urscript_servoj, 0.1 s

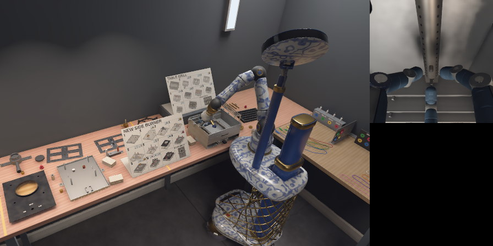R joints -158 -33 -106 130 -77 51 44, 423 216 78, 43 -1 -90, 46 86 21, 30, tips 0 -23 145, 20 12 146, -20 11 146. Torso joints 510. Base. Camera -838 1275 1202, 67 -48 -57, -54 -84 8
servoj([-2.7606, -0.5827, -1.8427, 2.2697, -1.3525, 0.8934, 0.7662])
rq_move(202)
set_thumb([0.000, -0.023, 0.145])
set_index([0.020, 0.012, 0.146])
set_middle([-0.020, 0.011, 0.146])
set_torso([0.510])
set_base([0.000, 0.000, 0.0000])

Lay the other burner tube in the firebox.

servoj([-2.6418, -0.5353, -1.6968, 2.2186, -1.2112, 0.9419, 0.6244])
rq_move(198)
set_thumb([0.000, -0.023, 0.146])
set_index([0.021, 0.011, 0.146])
set_middle([-0.021, 0.012, 0.146])
set_base([0.000, 0.000, 0.0001])
